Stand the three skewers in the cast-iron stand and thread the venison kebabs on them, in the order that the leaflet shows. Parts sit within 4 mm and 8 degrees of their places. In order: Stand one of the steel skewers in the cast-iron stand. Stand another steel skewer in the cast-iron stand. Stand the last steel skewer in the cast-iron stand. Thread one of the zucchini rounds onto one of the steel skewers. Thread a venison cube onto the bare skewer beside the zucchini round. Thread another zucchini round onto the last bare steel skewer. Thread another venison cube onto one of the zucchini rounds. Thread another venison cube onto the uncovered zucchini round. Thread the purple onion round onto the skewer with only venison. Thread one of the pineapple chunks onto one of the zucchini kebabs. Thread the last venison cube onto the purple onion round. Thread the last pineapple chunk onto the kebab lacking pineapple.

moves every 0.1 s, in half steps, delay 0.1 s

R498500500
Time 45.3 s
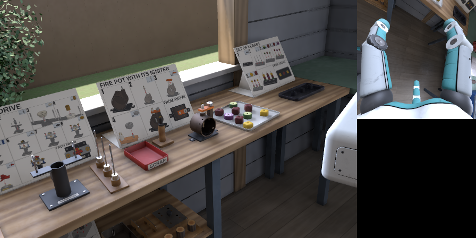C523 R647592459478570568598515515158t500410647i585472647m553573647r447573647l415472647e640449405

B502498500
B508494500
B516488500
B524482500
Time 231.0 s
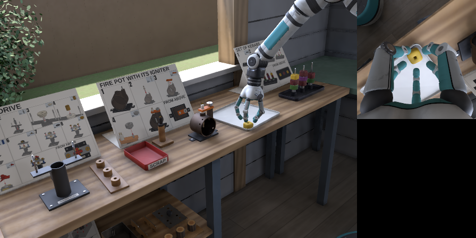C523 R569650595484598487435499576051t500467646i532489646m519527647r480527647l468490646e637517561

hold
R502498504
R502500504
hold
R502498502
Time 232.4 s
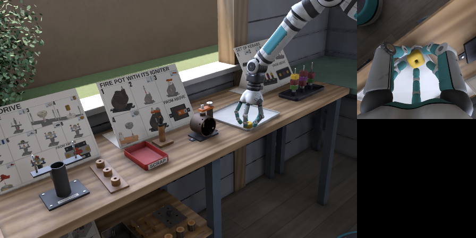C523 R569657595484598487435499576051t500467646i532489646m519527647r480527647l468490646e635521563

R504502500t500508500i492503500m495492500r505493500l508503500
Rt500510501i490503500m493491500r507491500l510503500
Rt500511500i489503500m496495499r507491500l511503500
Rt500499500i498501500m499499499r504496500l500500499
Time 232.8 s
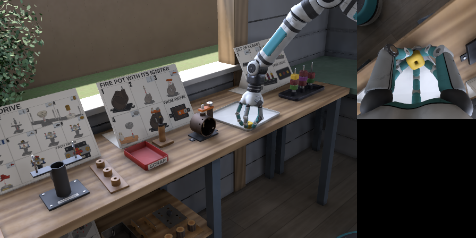C523 R569658595484598487435499576037t500473647i525492647m516522648r484521647l474492647e635521563

Rt500504497i495501497m495493496r503496497l506502497
Rt500508495i489503493m491488493r506491493l512503493
Rt500513494i484505491m488484491r509487491l517505491
R502494500m489485492l517506492
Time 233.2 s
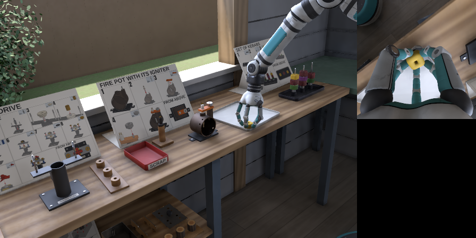C523 R569658595484598487435499576034t500474647i523492647m515520647r486519647l475492647e635521563

R502468502m490486492
R509436507500504500500i486504493
R524410522500510500500
R542402538500516500500
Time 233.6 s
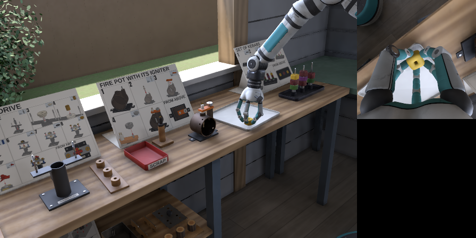C523 R570651596484598487436499576033t500474646i523493646m514520647r486519646l476492647e638517561

R558412558500524500500
R572428571500530498500
R578442581500532498500
R581452582500532498500
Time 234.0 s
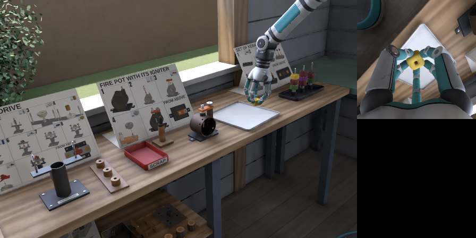C523 R581632608482598490450499587033t500475646i523493646m514520647r486519646l476492647e650505560

R585458584500534498500
R585462586500534498500
R585466586500534498500
R585470586502536498500
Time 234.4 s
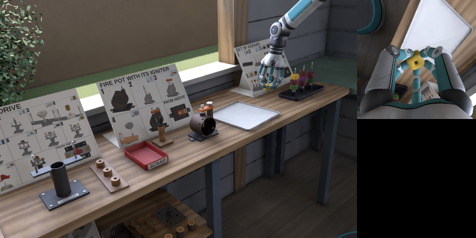C523 R600623627481598495474500596033t500475646i523493646m514520647r486519646l476492647e661501564

R587472586502536498500i485503493r507487493
R587474586500534498500
R587476588500534498500
R587478588502534498500
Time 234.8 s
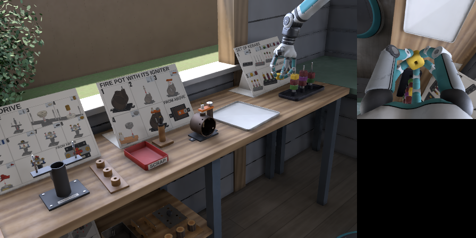C523 R619617646481598500501500600033t500474646i523493646m514520647r486518646l476492647e670501569

R585480586502534500500
R585480586500534500500
R587482588500532498500
R587484588502530498500
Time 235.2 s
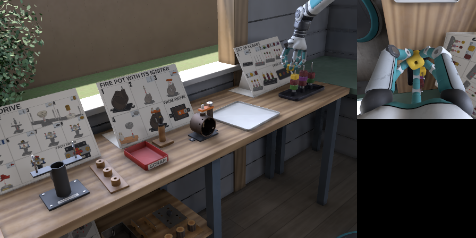C523 R638612666482598504527501596032t500474646i522493646m514520647r486518646l476492647e677505576

R587486586502530500500
R587488586502530500500
R587490588502528498500m491487493l517506491
R585492586502526498500
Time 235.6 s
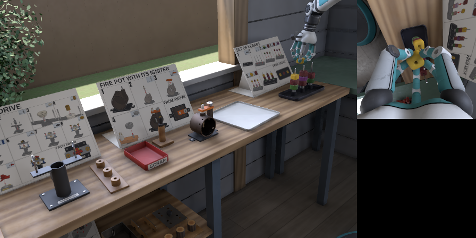C523 R657610686484598508548500588032t500474646i522493646m514520647r486518646l476492647e683513586

R583494582502524500500
R578498577502522500500
R567502566502518500500
R551506551502514500500
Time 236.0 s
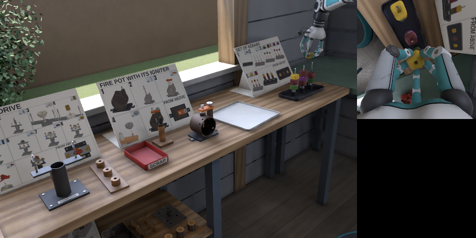C523 R676609705486598511564500577033t500474646i522493646m514520647r486518646l476492647e690529597

R529502529
R511498509
hold
hold
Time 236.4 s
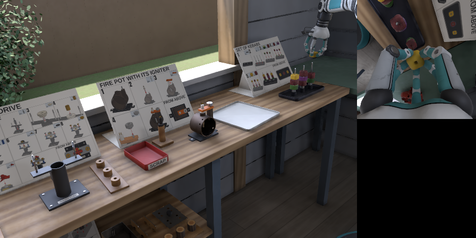C523 R683610713487598512568500573033t500474646i522493646m514520647r486518646l476492647e693542603

Ri485502493
hold
R500498496
R499496492
R499496492
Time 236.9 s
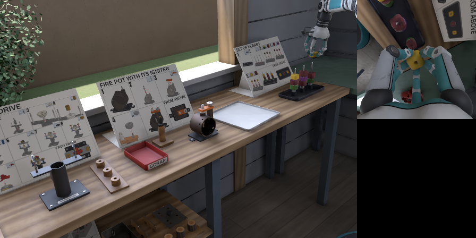C523 R683610713487598513568500573033t500474646i522492646m514520647r486518646l476492647e693542603

hold
hold
R500500498
R498514498
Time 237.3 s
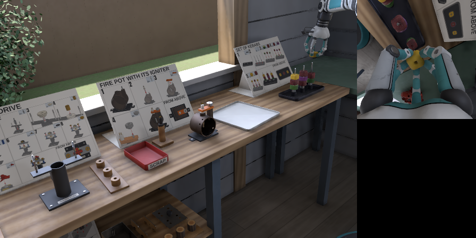C523 R683610712487598513568500573033t500474646i522492646m514520647r486518646l476492647e693540602

R498528498
R498526498
R500516498
R500512496
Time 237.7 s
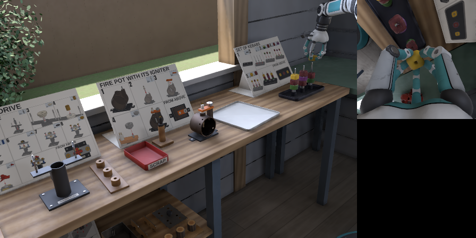C523 R682615713487598513568500573033t500474646i522492646m514520647r486518646l476492647e693542603

R500514496
R500514496m492487494r507487493
R502516498
R502524498
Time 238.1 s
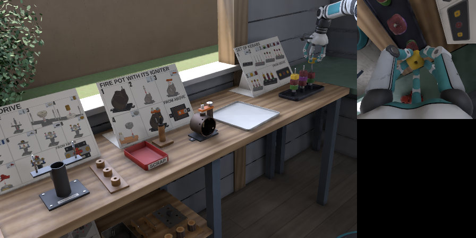C523 R682619712487598513568500573033t500474646i522492646m515519647r486518646l476492647e693543603

R502534498
R500538496
R500538496
R500532496
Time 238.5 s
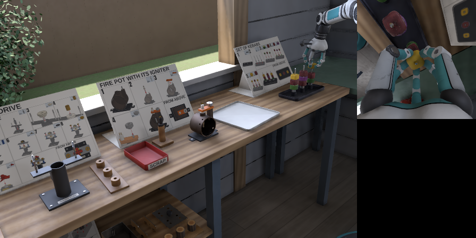C523 R682627713487598513568500573033t500474646i522492646m515519647r486518646l476492647e693546604

R502524496t500509496i489501495m493491495r505490495l513504494
R502514498t500503499i496501499m498497499r502497499l505501499
R500506498t500499500i501500500m501500500r500501500l499500500
R500500496
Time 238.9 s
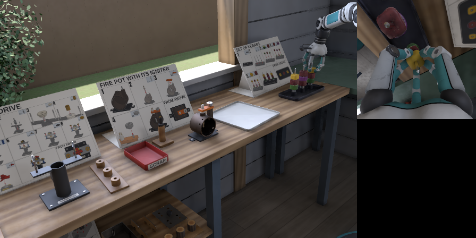C523 R682632713487598513568500573034t500474647i523492647m515520647r486519647l475491647e693549605

R500498496t500500499m500500499r499500499
Rt500500499i500500499m500500499r499500499l500500499
Rt500497500i502499500m501502500r498502500l498499500
Rt500493500i507497500m505507500r495507500l494498500
Rt500493500i508497500m505508499r495507500l493498499
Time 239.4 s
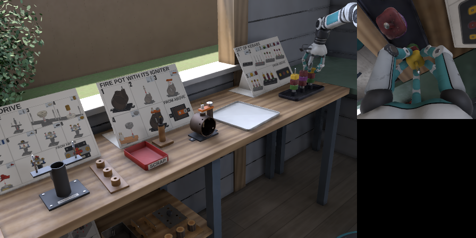C523 R682633713487598513568500573038t500471646i525492646m516522647r485520646l473491647e693549605

Rt500496500i506498500m503505499l496499499
R502494496t500501500i502500500m500501500r499502500l499500500
R502474496t500498500i503499500m501502500r498503500l497499500
R502446498500502500500t500494500i506498500m503505500r496506500l494498500
